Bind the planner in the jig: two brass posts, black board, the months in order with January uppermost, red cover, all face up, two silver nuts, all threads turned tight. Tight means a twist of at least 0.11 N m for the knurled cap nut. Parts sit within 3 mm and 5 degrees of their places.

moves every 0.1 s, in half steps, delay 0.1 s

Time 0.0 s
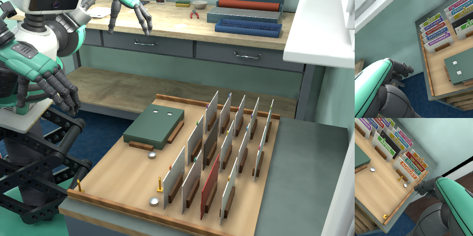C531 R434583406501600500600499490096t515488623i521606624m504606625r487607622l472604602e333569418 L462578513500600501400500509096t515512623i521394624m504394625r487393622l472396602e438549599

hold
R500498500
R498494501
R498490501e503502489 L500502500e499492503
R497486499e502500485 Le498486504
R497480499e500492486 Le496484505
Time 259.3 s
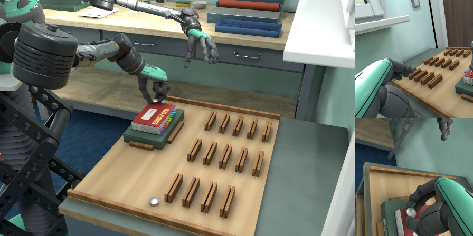C531 R482623487503600503588496547013t514533624i524560625m506562625r490543556l478542551e444553392 L516609527489578438442545568096t515512623i521394624m504394625r487393622l472396602e429567587

R499500503497580499500e525532567
R498500501498580501500t505514496m500493497
R499500503498580501500t504513496
R499500503498580501500t504512496e513536577
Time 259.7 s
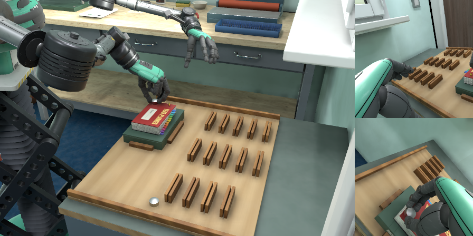C531 R482623487504600501599496490013t515532624i524560625m506562625r490543556l478542551e448560405 L516609527489578438442545568096t515512623i521394624m504394625r487393622l472396602e429567587

R499500503498580501500i499494498m500494497
R499500503498580501500e509520575
R498500501497570502500e513494565
R497500499497554502500t503513496m500491496e515478550
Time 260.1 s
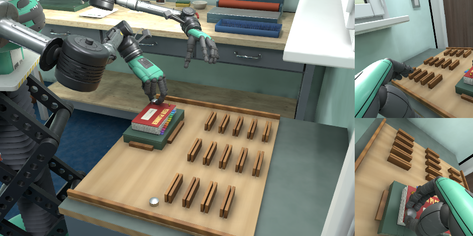C531 R483623488504600499577496436013t516533623i524559625m506563625r490543556l478542551e451567420 L516609527489578438442545568096t515512623i521394624m504394625r487393622l472396602e429567587

R497500499498534501500m500490496
Rt503515495i498494498m499488495e505494511
Rt503516495i498493498
hold
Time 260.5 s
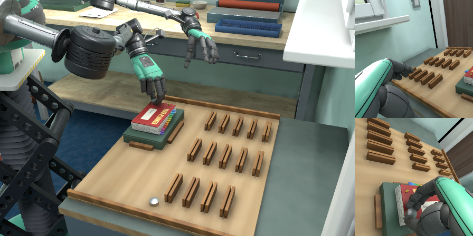C531 R483623488503600497557496418012t516534623i524559625m507564625r490543556l478542551e453564427 L516609527488578438442545568096t515512623i521394624m504394625r487393622l472396602e429567587

Rt502515495m500489496
Rt501507498i499497499m500495498
Rt500499500i500500499m500499500e502490499
Rt500499500i500501500m500501500
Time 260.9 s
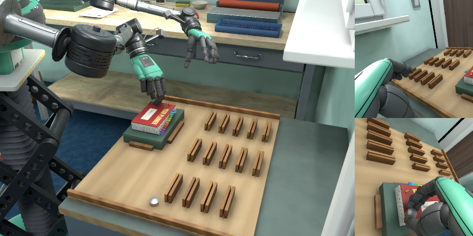C531 R483623488503600497557496418013t516533624i524560625m506564625r490543556l478542551e453563427 L516609527489578438442545568096t515512623i521394624m504394625r487393622l472396602e429567587

R497498499501498502500t500498500i500501500m500501500e506484498
R497498499501488502500t500498500i500502500m500502500e510470494
R496496498500472500500i500502500e510462486
R496496498500452500500m500502500
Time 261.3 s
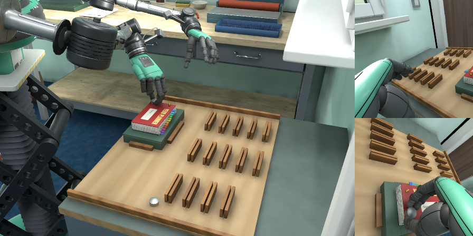C531 R483623488503600498562496422018t516531624i524562625m506566626r490543556l478542551e455559427 L516609527488578438442545568096t515512623i521394624m504394625r487393622l472396602e429567587

R498496497500432500500m500500499e502462451
R499498498500420500500
R499498498501418502500
R498500497501418502500t500499500i500502500r500499501l500499501
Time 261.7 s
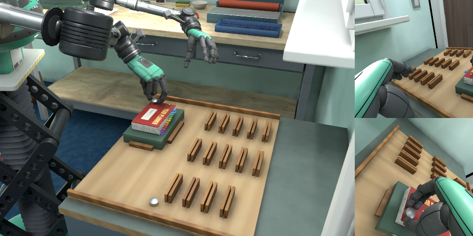C531 R482622487504600499593496463019t516530624i524563625m506567625r490543556l478542551e455551417 L516609527489578438442546568096t515512623i521394624m504394625r487393622l472396602e429567587

R498500497500416500500r500499502
R499500498502428499500t500499500l501499502
R502500499502446499500t500498500i500501500r500500502l501498503
R502502499502468499500t499498500i500501500r500497504l501499505
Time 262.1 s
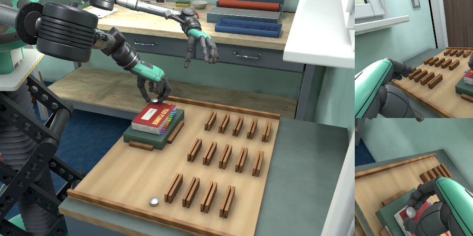C531 R482623487504600500598496518021t516529624i524565625m506566625r490542558l478540553e451546403 L516609527489578438442545568096t515512623i521394624m504394625r487393622l472396602e429567587

R500500500501486502500t499498501r500498506
R500500500l500499503
R500500500500500500500r500501503l500500502
R500500500r500500502l500500502
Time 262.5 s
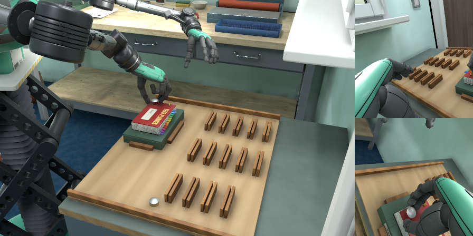C531 R482623487503600501596496529024t515527625i524566625m506566625r490540564l479539558e449544399 L516609527489578438442545568096t515512623i521394624m504394625r487393622l472396602e429567587

Rr500500502
hold
R500498500
R498496501
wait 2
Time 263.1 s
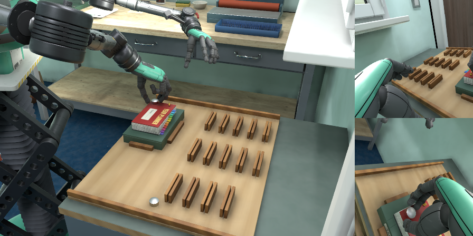C531 R482622487504600501596496529024t515527625i524566625m506566625r490540566l478539559e449544399 L516609527489578438442545568096t515512623i521394624m504394625r487393622l472396602e429567587

Rt500502500
R500502500t500506500i500495500m500496501
hold
R500502500t500504500i500495500m500495500
R500500500500502500500t500504498i499499499m500498498
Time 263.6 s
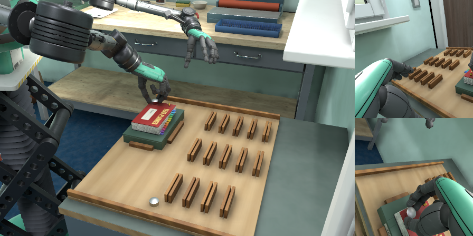C531 R482623487504600501596496529017t515531625i524562625m506564626r490540566l478539559e449545399 L516609527489578438442545568096t515512623i521394624m504394625r487393622l472396602e429567587

R498500501500512500500t501513496i499496498m500495497r500500498l501500498e506500513
R498502501500526500500t502519493i498493497m500492496r500500497
R500500500500540500500t502521492i499491497m499490496r500500497l501501497
R500500500500552500500t502519493m499489496r500500497
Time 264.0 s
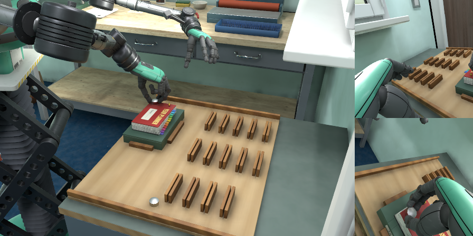C531 R482623487504600501599496516013t515534624i523561624m506564625r490540564l479539558e450545401 L516609527489578438442545568096t515512623i521394624m504394625r487393622l472396602e429567587

R502500499500558500500t502515495i499494498m499490496r500500497l501500498e516520551
R502500499499558498500m500490496r500500497l500500498
R500500500499546498500r500500497l500500498
R500500500498534501500t505517494i498494498m500490496l500500498
